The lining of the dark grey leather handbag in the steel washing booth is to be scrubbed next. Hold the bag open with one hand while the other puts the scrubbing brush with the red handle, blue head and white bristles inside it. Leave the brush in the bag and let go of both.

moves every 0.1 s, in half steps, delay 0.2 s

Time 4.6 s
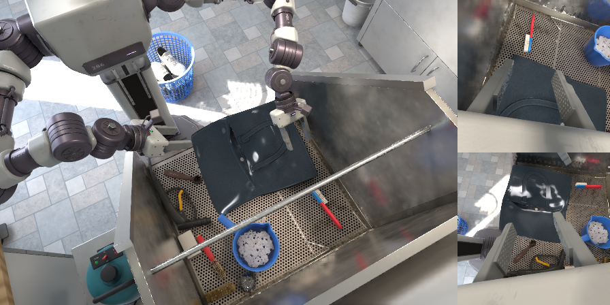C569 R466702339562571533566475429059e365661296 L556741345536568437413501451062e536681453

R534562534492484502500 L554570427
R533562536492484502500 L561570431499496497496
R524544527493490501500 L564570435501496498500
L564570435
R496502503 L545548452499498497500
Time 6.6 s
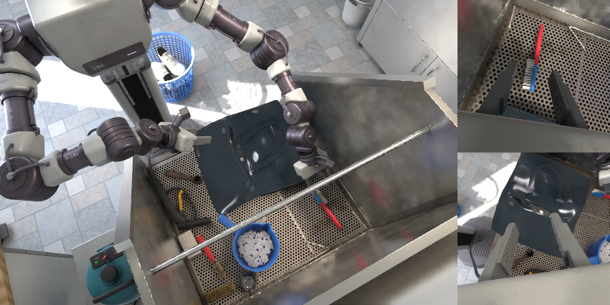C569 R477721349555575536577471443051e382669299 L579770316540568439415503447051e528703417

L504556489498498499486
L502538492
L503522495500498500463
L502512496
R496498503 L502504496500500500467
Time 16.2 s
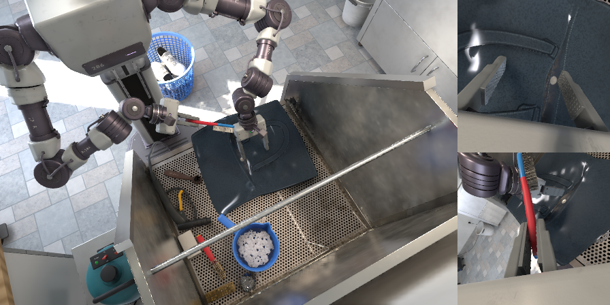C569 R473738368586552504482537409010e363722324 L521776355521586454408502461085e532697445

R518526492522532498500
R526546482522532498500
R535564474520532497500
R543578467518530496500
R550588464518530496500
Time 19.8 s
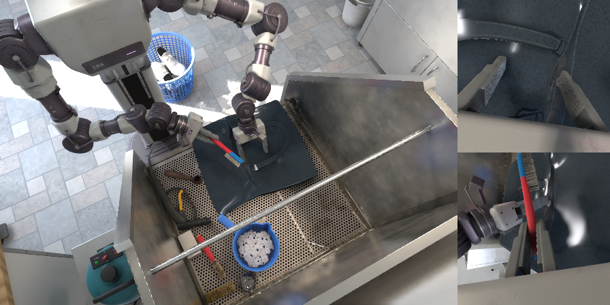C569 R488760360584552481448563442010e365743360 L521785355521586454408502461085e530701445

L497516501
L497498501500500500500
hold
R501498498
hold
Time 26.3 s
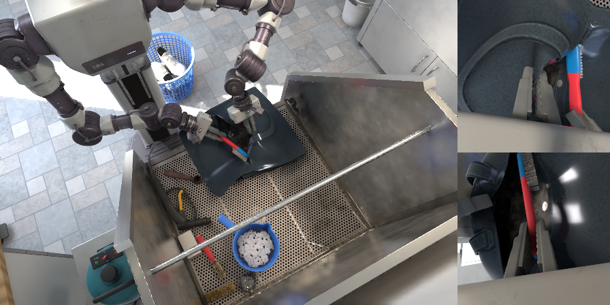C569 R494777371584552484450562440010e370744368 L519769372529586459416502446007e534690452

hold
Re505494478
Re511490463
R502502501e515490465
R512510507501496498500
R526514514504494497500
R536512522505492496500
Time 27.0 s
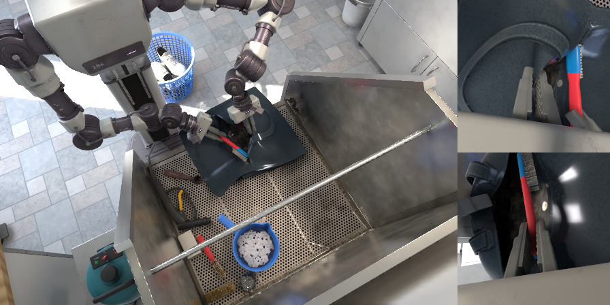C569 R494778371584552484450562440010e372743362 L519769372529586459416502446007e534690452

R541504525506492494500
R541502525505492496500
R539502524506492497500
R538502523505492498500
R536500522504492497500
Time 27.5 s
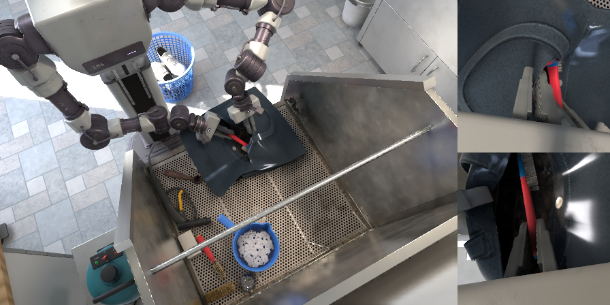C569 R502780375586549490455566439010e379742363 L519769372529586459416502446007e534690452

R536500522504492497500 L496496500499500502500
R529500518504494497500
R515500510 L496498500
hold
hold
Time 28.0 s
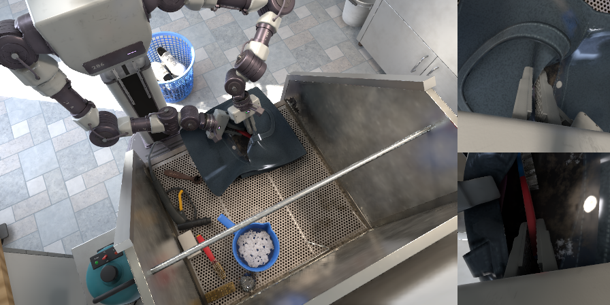C569 R513781380588547498462569439010e388740365 L519769372529586459416502445007e534690452

R500498500
hold
R500498500501500503516
R498500499
R497502496499500502513
R496502495
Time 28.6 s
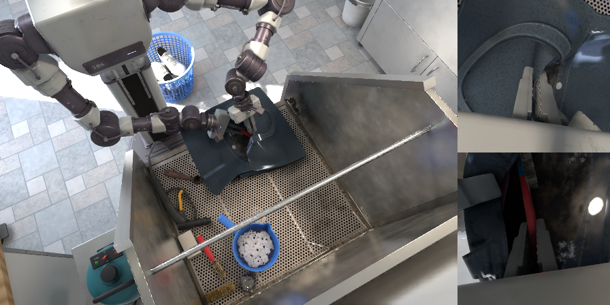C569 R514781381588547499462570439010e388739365 L519769372529586458416502446007e534690453

R490496497500502500505
R480490498499504502500 L493498501
R467484498
R456482496496506503500
R447480489496508503500
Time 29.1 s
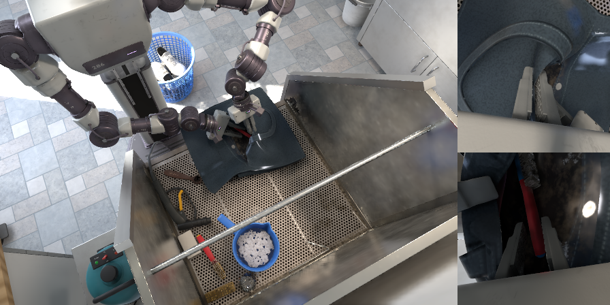C569 R512781380588548498461569439025e387740364 L519769372528586458416501446007e534690453

R440480481494510503500
R434480470493510505500
R432478467493512505500
R433470468494510506515
R440456472494508506500
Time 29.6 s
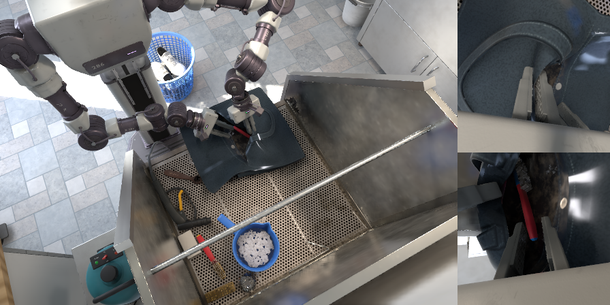C569 R499776376586550491455565439025e375742362 L518769372528586458416501446007e534690453

R450440475497506505531
R459428480499502506500
R468434483499500506500
R481458489
hold
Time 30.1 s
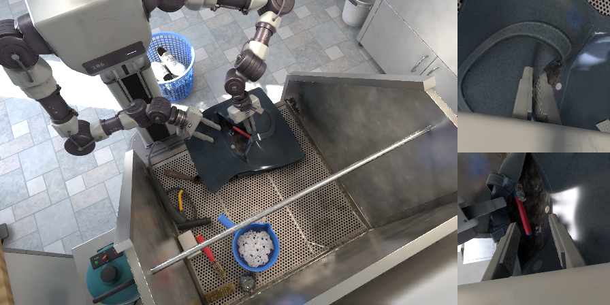C569 R485764370582554484448561440050e366742357 L518769372528586458416501446007e534690453

hold
hold
hold
L506508489500502500500
R497498501 L514518478499504502500
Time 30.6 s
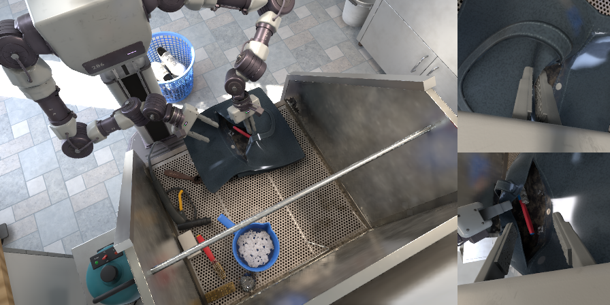C569 R483759368581556484447560440057e365741355 L519769372528586458416501446007e534690453

L520522472499506502500
L518520471499508502500
L516518468500508500500
L515516465500508500500
L511514463500508500500
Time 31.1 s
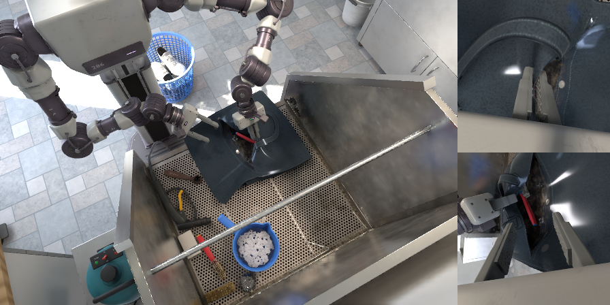C569 R483759368582556484447560440057e365741355 L522774366526586457414501450007e533692452

L511514463498508499505
L508510468500508500500
L506508476500506500517
hold
L499500497499502502514
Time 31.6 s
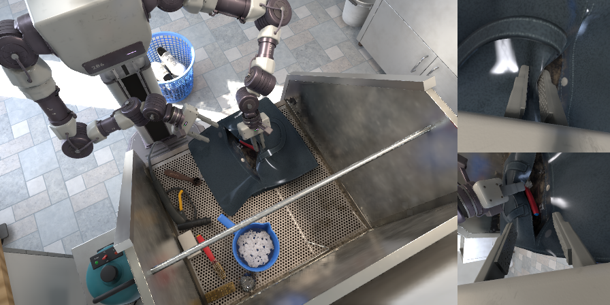C569 R483759368582556484447560440057e365741355 L526778357524587456410502456023e532696447

hold
hold
hold
L495494502500500500512
L494476506
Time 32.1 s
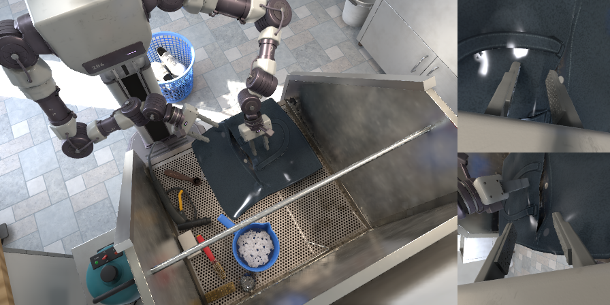C569 R483759368582556484447560440057e365741355 L526778356522587455410501457042e532697446

R497498501 L492452510498500499517
L493434512496500498500
L495426513495500497509
L499418518493504496500
L500412521489506496506
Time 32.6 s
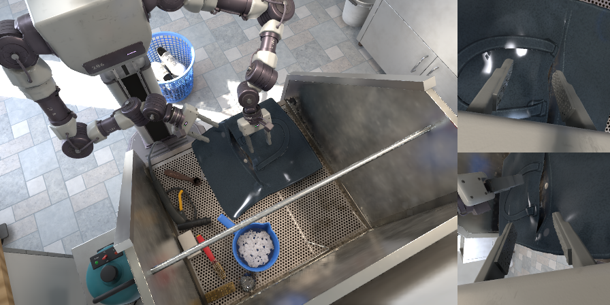C569 R483759368582556484447560440057e365741355 L525768358523586454410501457065e534692447

L502406522485506494500
L502412522485506494500
L502440513
L498476504496502500500
L496496498
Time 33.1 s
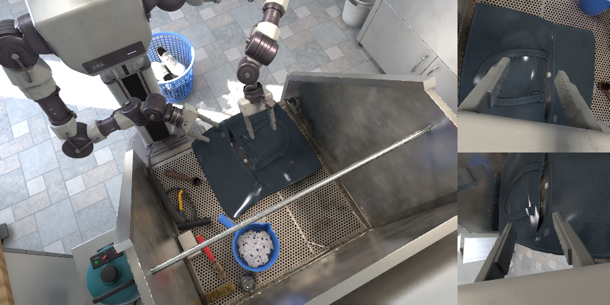C569 R483759368582556484447560440057e365741355 L526747363524579444408500461073e537676457

hold
hold
hold
hold
hold
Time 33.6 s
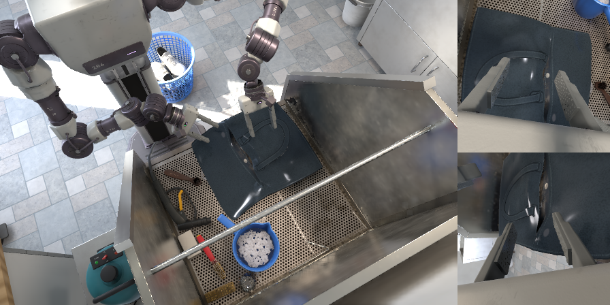C569 R483759368581556484447560440057e365741355 L526746363524579443408500461073e537673459

hold
hold
hold
hold
hold
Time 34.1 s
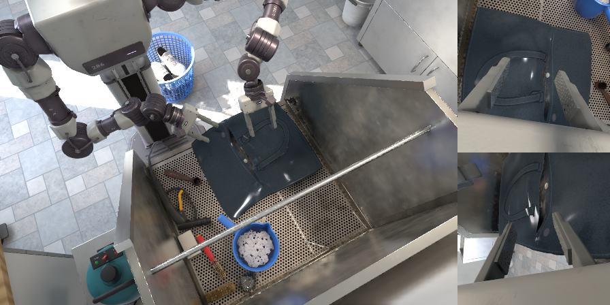C569 R483759368582556484447560440057e365741355 L526746363524579443408500461073e537673459

hold
hold
hold
hold
hold
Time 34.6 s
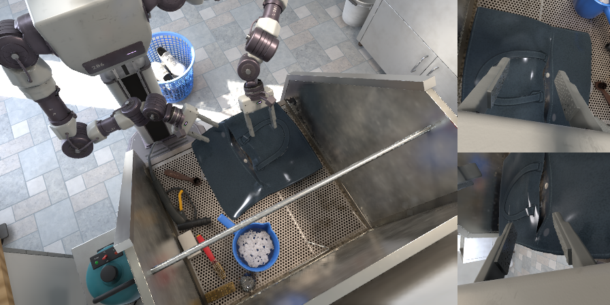C569 R483759368582556484447560440057e365741355 L526746363524579443408500461073e537673459

done
